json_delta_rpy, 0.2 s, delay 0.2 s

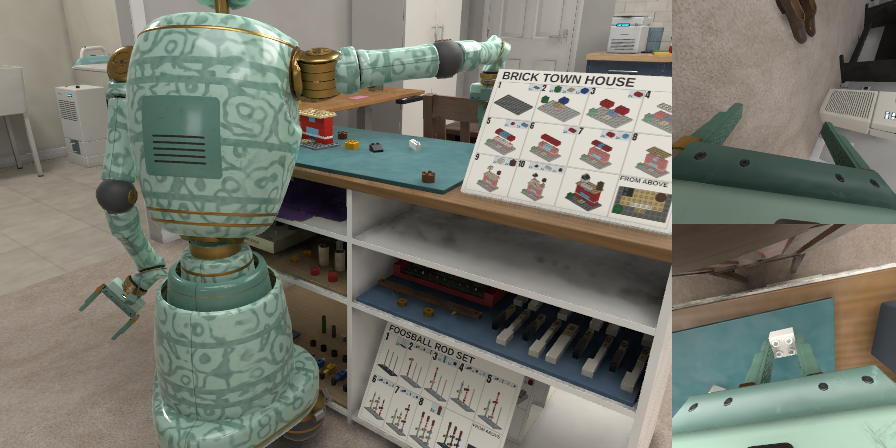R 533 -649 858, -1 -1 -100, -40 -92 1, 30. L 18 392 362, -43 63 -64, -4 70 72, 110. Base. Camera -1089 -561 1148, 91 21 -36, 22 -97 -1

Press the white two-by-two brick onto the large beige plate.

{"right": {"position": {"x": 1.7, "y": 41.7, "z": 12.5}, "rotation": {"roll": 0.2, "pitch": 0.0, "yaw": 3.3}, "grip": 0.00}}
